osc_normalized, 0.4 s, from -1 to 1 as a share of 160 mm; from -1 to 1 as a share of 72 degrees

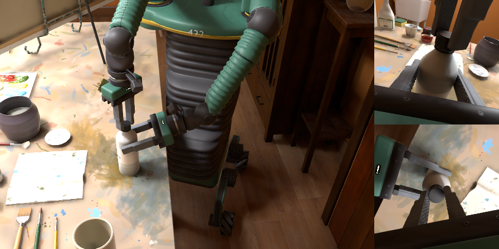R 633 -102 194, 1 0 -100, 91 -42 1, 29. L 637 -109 121, 47 -85 -25, -87 -48 1, 61. Camera 1477 291 944, -75 -18 -63, -26 97 3

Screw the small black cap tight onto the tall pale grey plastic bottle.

[0.000, 0.000, 0.000, 0.005, 0.003, -0.002, 0.14, 0.000, 0.000, 0.000, 0.004, 0.000, -0.003, -0.52]
